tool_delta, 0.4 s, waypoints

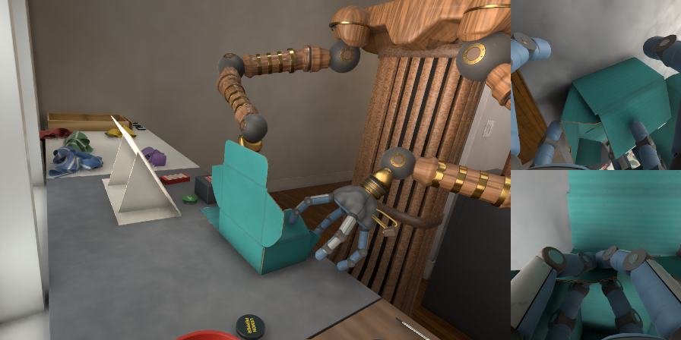R -26 413 842, -13 99 -9, 97 11 -21, 0, tips 0 -9 176, 10 -1 177, -2 11 178, -11 2 177. L 213 386 680, -58 81 -9, -16 -22 -96, 150, tips 0 85 179, 82 0 178, 0 -84 179, -87 1 178. Base. Camera 1323, 3 29 96, 99 -11 0

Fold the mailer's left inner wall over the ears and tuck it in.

R500500508499501500499t500523484i465501472m501464471r536498472 L491495506496497497490t500490500i494500500m500501500r512498501 B500500500
